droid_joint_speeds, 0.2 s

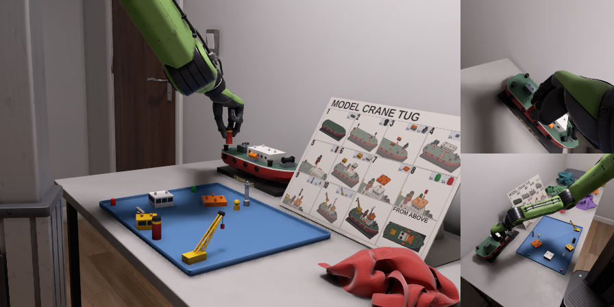R joints 13 32 78 -67 49, 523 -484 142, 0 -8 -100, 64 -77 6, 11, tips 15 34 124, 24 59 125, 7 61 125, -10 42 56. Torso joints 870. Base. Camera -881 -284 397, 97 -14 -22, -14 -99 2

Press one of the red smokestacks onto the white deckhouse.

[0.53, 0.15, -0.80, -0.04, 0.27, 1.00, 0.000, 0.000, 0.000, 0.000, 0.000, 0.000, 0.000, 0.000, 0.000, 0.000, 0.000, 0.000, 0.000, 0.000, 0.000, 0.00]
